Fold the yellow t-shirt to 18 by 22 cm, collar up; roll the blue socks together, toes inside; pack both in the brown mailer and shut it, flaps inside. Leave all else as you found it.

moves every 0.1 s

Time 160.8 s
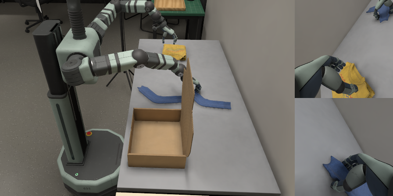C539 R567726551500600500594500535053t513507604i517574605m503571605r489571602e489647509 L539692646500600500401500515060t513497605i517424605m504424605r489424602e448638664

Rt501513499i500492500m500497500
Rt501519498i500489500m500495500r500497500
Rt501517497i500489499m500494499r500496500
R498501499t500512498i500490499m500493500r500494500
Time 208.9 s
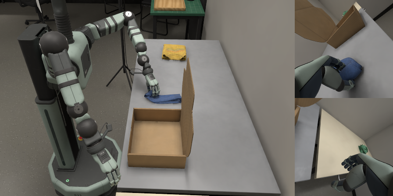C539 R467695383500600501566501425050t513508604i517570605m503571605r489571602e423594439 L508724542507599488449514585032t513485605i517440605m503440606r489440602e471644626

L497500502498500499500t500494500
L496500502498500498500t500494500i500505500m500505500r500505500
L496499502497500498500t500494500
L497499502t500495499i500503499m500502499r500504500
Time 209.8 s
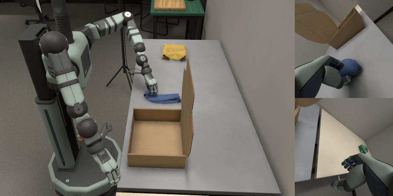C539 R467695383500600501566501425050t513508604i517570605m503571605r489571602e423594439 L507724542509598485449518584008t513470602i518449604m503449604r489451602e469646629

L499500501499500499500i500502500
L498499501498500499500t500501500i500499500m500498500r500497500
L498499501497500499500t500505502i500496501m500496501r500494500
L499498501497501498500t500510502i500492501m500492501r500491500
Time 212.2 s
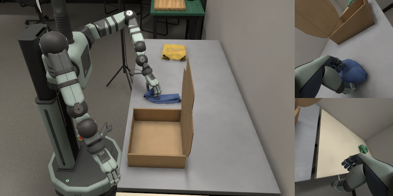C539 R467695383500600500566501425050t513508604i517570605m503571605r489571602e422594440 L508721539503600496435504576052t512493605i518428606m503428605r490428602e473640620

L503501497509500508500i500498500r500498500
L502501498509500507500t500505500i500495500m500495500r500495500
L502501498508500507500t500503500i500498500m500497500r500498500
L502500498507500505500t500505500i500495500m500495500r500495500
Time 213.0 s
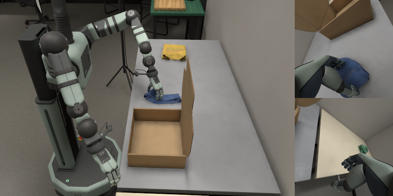C539 R467695383500600500566501425050t513508604i517570605m503571605r489571602e422594440 L510722537486598516437479574070t512502605i518419606m503420605r489419603e478634604

L502499498505500503500t500498500i500502500m500502500r500502500
L502499498504500504500t500499500i499499500m501500500r500504500
L502499498504500504500t500495501i499502500m501502500r500505500
L502499498505500504500t500499500i500500499m500502500r500501500
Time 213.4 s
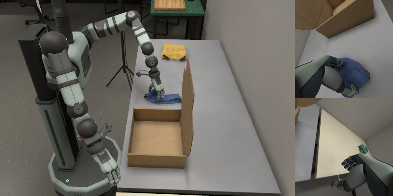C539 R467695383500600500566501425050t513508604i517570605m503571605r489571602e422594440 L511721536480595523438470572065t513499605i517421606m504422605r490423603e479633598

L502499498505500504500t500497500i500504500m500505500r500502500
L502499498505500504500t500499499i500503500m500505500r500504500
L502499497505500504500t500496499i500505500m500505500
L502500498503500503500m500505500r500504500
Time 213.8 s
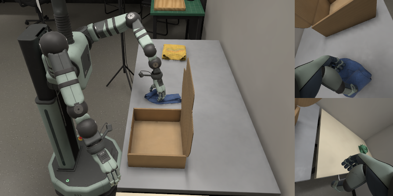C539 R467695383500600501566501425050t513508604i517570605m503571605r489571602e422594440 L512721534474592530440461570057t513496604i518425606m503427605r490427603e480633590

L501500499502500502500t500495500i500503500m500505500r500504500
L501500500t500494500i500504500m500504500r500505500
L501500499501500501500i500504500m500505500
L501501499502500501500t500495500i500504500r500504500
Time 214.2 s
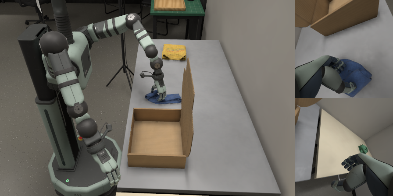C539 R467695383500600500566501425050t513508604i517570605m503571605r489571602e422594440 L513721534472591531441458569047t513491604i518430605m503433605r490432603e480633587

L500501499t500495500i500505500m500504500r500505500
L500500499500500500500i500505500m500503500
L500501500t500496500i500505500m500504500r500504500
L500501500499500499500t500496500i500505500
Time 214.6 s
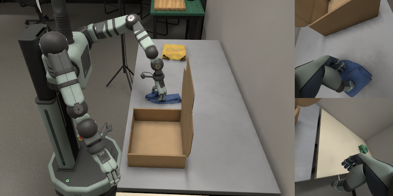C539 R467695383500600501566501425050t513508604i517570605m503571605r489571602e422594440 L513722533472591532441458569037t513486604i518435606m503437605r490436603e481633585

L500501499i500502500r500505500
L500500499499500499500t500501500i500501500r500501500
L500500500498500499500t500498500i500504500m500504500r500504500
L500500500497500498500t500496500i500505500
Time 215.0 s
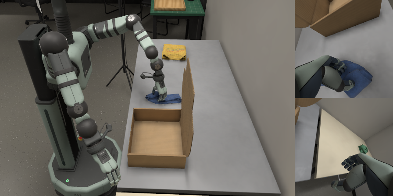C539 R467695383500600501566501425050t513508604i517570605m503571605r489571602e422594440 L514722532474592530440460570032t513485604i518439606m504440605r490440603e481634586

L500501500497500497500
L499500501498500498500t500499500i500501500m500501500
L499499501t500495499i500504499m500502499r500504500
Lt500498500i500501500m499500500r500500499
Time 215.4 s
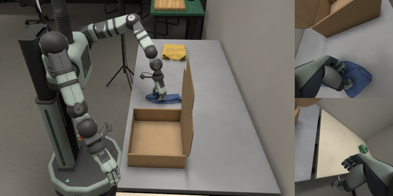C539 R467695383500600500566501425050t513508604i517570605m503571605r489571602e422594440 L514722532476593528439463570027t513481604i518442605m504442605r490442603e481634588

Lt500496500i500503500m500501500r500502500
Lt500499500i500499500m500499500r500498500
Li500499500
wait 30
L499496500t500503500i500497500m500497500r500497500
L500492500t500502500m500498500r500498500
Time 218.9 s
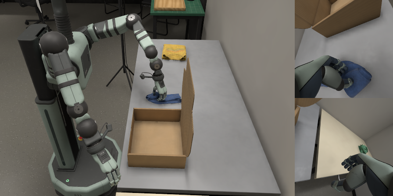C539 R467695383500600501566501425050t513508604i517570605m503571605r489571602e422594440 L514722532476593528439463570025t513480604i518442605m503441605r490441602e481634588

L501490499t500504500i500495500m500496500r500496500
L500491499t500502500i500498500m500499500r500498500
L499494501499496499500t500505500i500496500m500496500r500495500
L499497503498492497500t500502500i500499500m500499500r500498500
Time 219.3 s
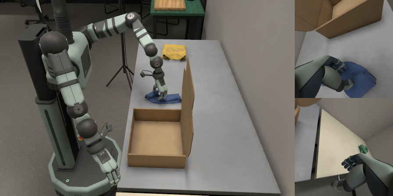C539 R467695383500600501566501425050t513508604i517570605m503571605r489571602e422594440 L514719531476593528439463570032t513483604i518438605m503438605r490438602e480632588

L499498504497490496500t500505500i500496500m500495500r500496500e501503510
L498498504497490497500t500502500i500499500m500498500r500499500e501504509
L498499503498490497500t500505500i500495500m500495500r500496500
L499499503498490497500t500501500i500499500m500499500r500499500
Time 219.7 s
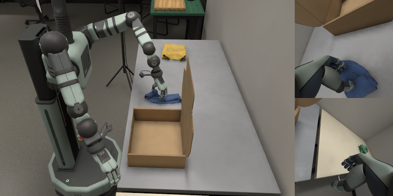C539 R467695383500600501566501425050t513508604i517570605m503571605r489571602e422594440 L514718533477595520426470560040t513487604i518435605m503434605r490434602e480632592

L499498503498491497500t500504500i500496500m500496500r500496500
L498498504498491497500t500501500i500499500m500499500r500499500
L498498504498490497500t500505500i500495500m500496500r500495500
L498498503498490497500t500501500i500499500m500499500r500499500
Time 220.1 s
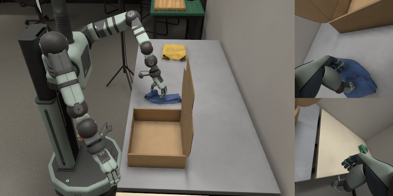C539 R467695383500600501566501425050t513508604i517570605m503571605r489571602e422594440 L514718533478597514418474551045t513489604i518432605m503432605r490432602e480632595

L498499503498490497500t500504500i500496500m500496500r500496500
L498499503498491497500t500501500i500499500m500499500r500499500
L497500503498495496500t500504500i500496500m500496500r500496500
L496501503498498495500t500501500i500499500m500499500r500499500
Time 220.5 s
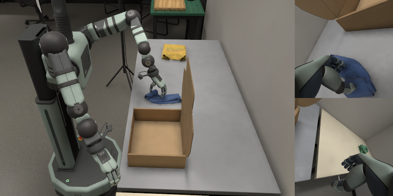C539 R467695383500600501566501425050t513508604i517570605m503571605r489571602e422594440 L514718534482598508410480540052t512493604i518428605m503428605r489428603e479632596

L494502503498500495500t500504500i500496500m500496500r500496500
L494502503497500496500t500501500i500499500m500499500r500499500
L494503503497500496500t500505500i500496500m500496500r500496500
L494503503498500496500t500501500i500499500m500499500r500499500
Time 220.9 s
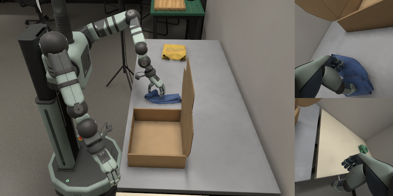C539 R467695383500600501566501425050t513508604i517570605m503571605r489571602e422594440 L512719535489599504409488540057t512496604i518426605m503425605r489425603e479632599

L495503502498500495500t500504500i500496500m500496500r500496500
L495502502498500496500t500507500i500494500m500494500r500494500
L496501503499500498500t500510500i500490500m500490500r500490500
L498500502t500511499m500489500r500491500
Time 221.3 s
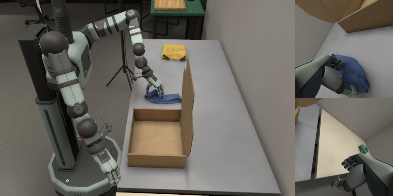C539 R467695383500600501566501425050t513508604i517570605m503571605r489571602e422594440 L510720536494600502409494540072t512503605i518418606m503419605r489418603e479633601

Li500493499r500492499
Lm500495500
hold
L499500501500500499500t500499500i499500500m500501500r500501500
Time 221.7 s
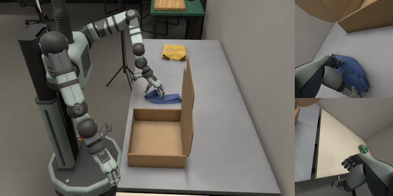C539 R467695383500600501566501425050t513508604i517570605m503571605r489571602e422594439 L510720536494600502409494540081t512510603i518413605m503410605r489411602e479633601

L498502502499500496500t500497501i500502501
L496503502497500493500t500495501i500503501m500503500e501508507
L495503502496500492500t500497501i500501501m500501501
L495504502496500491500t501500500i500499500m501500500
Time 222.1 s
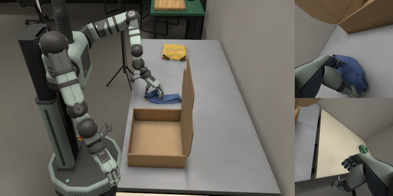C539 R467695383500600500566501425050t513508604i517570605m503571605r489571602e423594439 L510721536503600499409503540079t512506604i518415606m503413605r489412602e479635604

L498507501496500491500t500505499i500496499m500498500r500498500
L502508500497500493500t500503499i500497499m500499500r500499500
L506507498500500499500t500503499i500497499m500499500r500499500
L508505497502500505500t500499500i500501500m500501500r500502500
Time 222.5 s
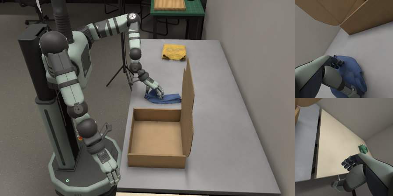C539 R467695383500600500566501425050t513508604i517570605m503571605r489571602e423594439 L511724535511599495409512540081t512511603i518413605m503411605r489411602e480639604

L505502498502500505500t500497501i500501500
L503501500t500495502
L502500500i500502501r500503500
L501500500t500492502i500504501m500501500r500506500
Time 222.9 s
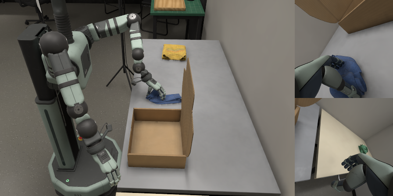C539 R467695383500600501566501425050t513508604i517570605m503571605r489571602e423594439 L513725534506600497409507540081t512510603i518414605m503412605r489413602e480639603

L501500500t500498501i500503500r500501500
L502501500500500499500t500496501i500504500m500504500r500503500
L502501500t500496500m500505500
L501500500t500493501i500503500m500505500r500504500
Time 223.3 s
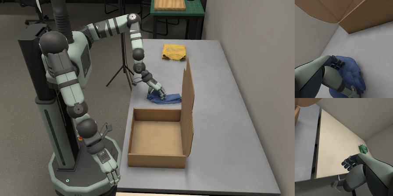C539 R467695383500600501566501425050t513508604i517570605m503571605r489571602e423594439 L514725534507600498409507540078t512507604i518419605m503416605r489417602e480639602

L501500500500500500500m500505500r500503500
L502499500500500502500t501495501i500502500m500501500r500505500
L502498500501500503500t501490501i500505500m500503500r500505500
L502498499501500503500t500498500i500502500r500502500
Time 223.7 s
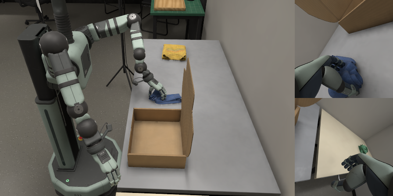C539 R467695383500600501566501425050t513508604i517570605m503571605r489571602e423594439 L515725534504600498409504540067t513500605i518422605m503419605r490422602e480638601

L502498499501500503500t500498499i500503500m500505500r500502500
L502498500502500504500t500499499i500503500m500505500r500503500
L502498500502500504500i500504500m500505500
L502498499502500504500t500495500i500504500m500505500r500504500
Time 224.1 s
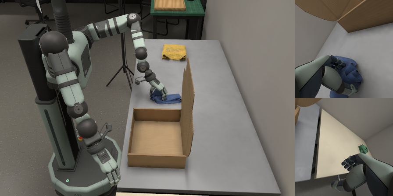C539 R467695383500600501566501425050t513508604i517570605m503571605r489571602e423594439 L516724533498600501409498540059t513497604i517426605m503424605r490425602e480637599

L503498499503500507500t500498500i500501500m500501500r500504500
L504498499505500511500t500493500i500503500m500502500r500505500
L504497499506500513500t500499500i500501500r500501500
L505497499506500514500t500496500i500504500m500505500r500503500
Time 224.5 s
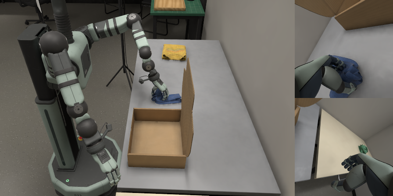C539 R467695383500600500566500425050t513508604i517570605m503571605r489571602e423594439 L517723533484598508410482540051t513492604i517429605m503428605r490430602e481636594

L505497499506500514500t500496500i500505500m500505500r500503500
L504497499505500513500m500505500
L501498500503500508500t500495500m500501500r500505500
Lt500499500m500501500r500501500
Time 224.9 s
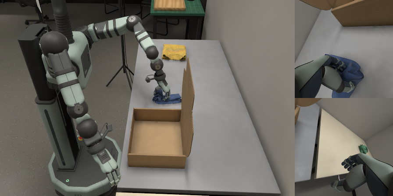C539 R467695383500600501566501425050t513508604i517570605m503571605r489571602e423594439 L518722532467593514414465538044t513489604i517433605m503432605r490433602e481636586

Lt500498500i500502500m500501500r500502500
Lt499500500i501500500r500499500
Lr500499500
L500500501500500499500t500501500i500498500m500499500r500498500
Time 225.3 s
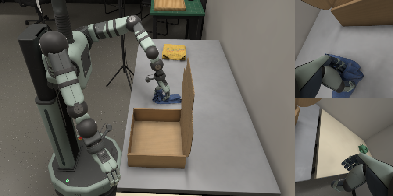C539 R467695383500600500566501425050t513508604i517570605m503571605r489571602e423594439 L518722532467593515415464538041t512488605i518434605m503433605r490434602e481636586

L499499501498499495500r500498500e500502508
L498497502496499491500t500502500r500498500
L498496502496499489500
L499495501496498490500t500502500i500498500m500499500r500498500
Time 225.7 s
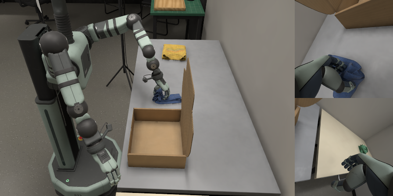C539 R467695383500600500566501425050t513508604i517570605m503571605r489571602e422594440 L518721532477597510411475538044t512489605i518433605m503432605r490432602e481635591

L500497501497498493500t500503500i500497500m500497500r500497500
L501499501498498496500t500501500i500498500m500499500r500499500
L502500501499497498500t500504500i500496500m500496500r500496500
L502500501499497498500t500501500i500499500m500498500r500499500
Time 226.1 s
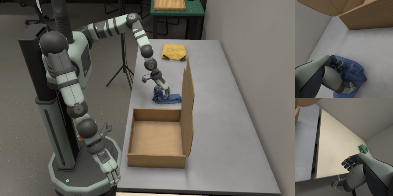C539 R467695383500600501566501425050t513508604i517570605m503571605r489571602e422594439 L520721532484599506408483535050t512492605i518429605m503429605r490429602e481635593

L502499501499497498500t500505500i500496500m500495500r500495500
L501499501t500502500i500499500m500499500r500499500
L501499500500498498500t500505500i500495500m500496500r500496500
L501499500500497498500t500501500i500498500m500499500r500499500
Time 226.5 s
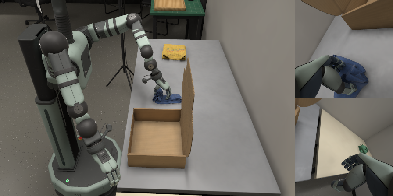C539 R467695383500600501566501425050t513508604i517570605m503571605r489571602e422594439 L521721532487599505406486531057t512496605i518426606m503426605r489425602e481635592

L502499501499497498500t500504500i500495500m500495500r500495500
L502500501499497499500t500502500i500498500m500498500r500498500
L503502501502498506500t500505500i500495500m500495500r500495500
L504503500504500512500t500502500i500499500m500498500r500498500
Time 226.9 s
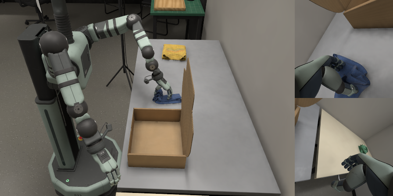C539 R467694383500600500566500425050t513508604i517570605m503571605r489571602e422594439 L522721532481598506406481528065t512500605i518421606m503422605r489421602e481635591

L504502499504500512500t500502500i500499500
L503500499503500509500t500498500m500502500r500502500
L503498500502500508500m500501500r500504500
L503498501502500507500t501493500i500503500m500502500r500505500
